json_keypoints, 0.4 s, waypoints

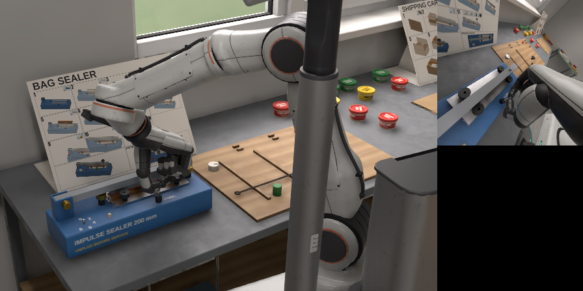R 475 196 96, -9 1 -100, 41 -91 -4, 0, tips 25 55 153, 26 78 156, 9 64 89, -15 61 79, -31 60 72. Base. Camera -729 631 887, 80 -39 -47, -43 -90 1
{"arm": {"points": [485.4, 194.6, 215.9, 470.7, 204.6, 96.8, 478.9, 186.4, 95.9], "thumb": [24.7, 54.7, 153.5], "index": [26.3, 77.6, 155.8], "middle": [9.2, 64.1, 88.8], "ring": [-14.7, 61.1, 79.4], "little": [-31.4, 59.6, 72.2]}, "base": [0.0, 0.0, 0.000]}

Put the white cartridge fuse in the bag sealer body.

{"arm": {"points": [485.1, 195.2, 213.5, 470.1, 203.5, 94.3, 478.3, 185.3, 93.6], "thumb": [25.1, 58.2, 151.5], "index": [27.0, 73.7, 153.9], "middle": [9.3, 64.1, 88.7], "ring": [-15.1, 61.6, 78.9], "little": [-30.7, 59.5, 72.2]}, "base": [0.1, 0.8, 0.000]}
